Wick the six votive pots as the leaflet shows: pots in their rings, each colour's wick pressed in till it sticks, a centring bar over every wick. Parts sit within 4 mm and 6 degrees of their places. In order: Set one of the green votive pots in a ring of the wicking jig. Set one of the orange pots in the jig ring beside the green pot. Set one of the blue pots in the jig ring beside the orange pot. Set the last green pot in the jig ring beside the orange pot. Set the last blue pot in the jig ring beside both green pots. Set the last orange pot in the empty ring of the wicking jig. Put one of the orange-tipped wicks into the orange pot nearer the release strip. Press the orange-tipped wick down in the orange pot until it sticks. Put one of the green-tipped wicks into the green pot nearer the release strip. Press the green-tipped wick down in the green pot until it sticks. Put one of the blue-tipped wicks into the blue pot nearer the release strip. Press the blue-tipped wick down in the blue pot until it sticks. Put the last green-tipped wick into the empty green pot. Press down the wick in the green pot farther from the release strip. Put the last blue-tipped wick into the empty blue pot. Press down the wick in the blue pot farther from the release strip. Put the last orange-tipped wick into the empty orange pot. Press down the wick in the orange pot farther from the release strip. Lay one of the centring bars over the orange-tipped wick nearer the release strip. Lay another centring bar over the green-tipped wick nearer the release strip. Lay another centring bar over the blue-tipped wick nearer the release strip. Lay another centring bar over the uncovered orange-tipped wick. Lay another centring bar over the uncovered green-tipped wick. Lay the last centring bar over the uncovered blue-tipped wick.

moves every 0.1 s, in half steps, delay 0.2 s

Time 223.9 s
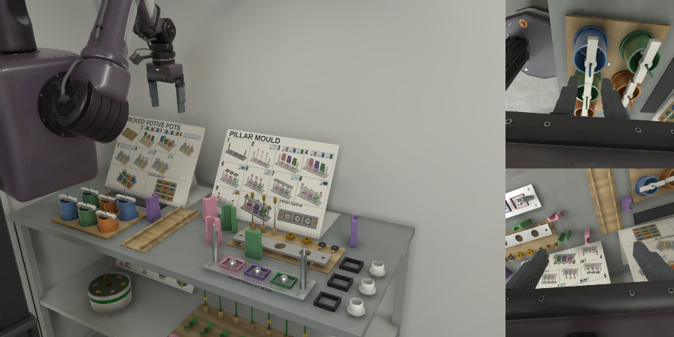C521 R436583578500600500426500567110e440493496 L338651605522597487551500586029e281545567

L488466478e488496476
L491484481
L494494489
hold
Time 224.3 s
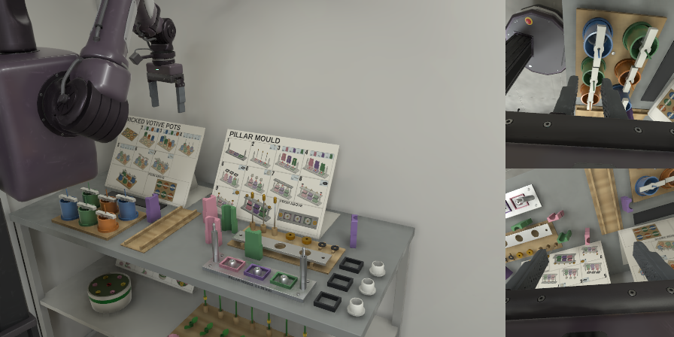C521 R437583578500600500426500567110e440493496 L337641602522597487551500586029e277542560

hold
hold
hold
hold
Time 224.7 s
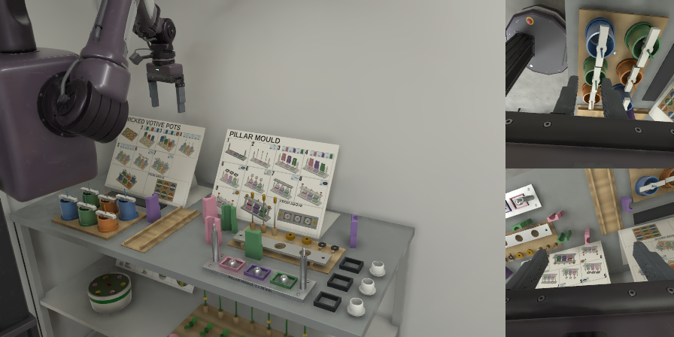C521 R437583578500600500426500567110e440493496 L336640601522597487551500586029e276541558

hold
hold
hold
hold
